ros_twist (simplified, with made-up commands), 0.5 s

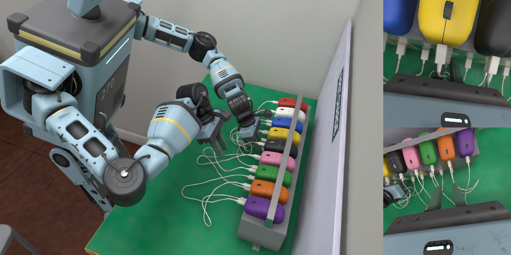R 507 -130 222, 52 -8 -85, -15 -99 1, 27. L 633 97 52, 52 -6 -86, -14 -99 -2, 14. Base. Camera 555 -799 917, -16 72 -67, 97 24 3

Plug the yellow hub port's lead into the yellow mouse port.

right_twist: {linear: {x: 0.000, y: 0.000, z: 0.000}, angular: {x: 0.00, y: 0.00, z: 0.00}}
right_gripper: {position: 0.027}
left_twist: {linear: {x: -0.020, y: 0.004, z: 0.000}, angular: {x: 0.00, y: 0.00, z: 0.00}}
left_gripper: {position: 0.000}
cmd_vel: {linear: {x: 0.001, y: 0.000}, angular: {z: -0.002}}
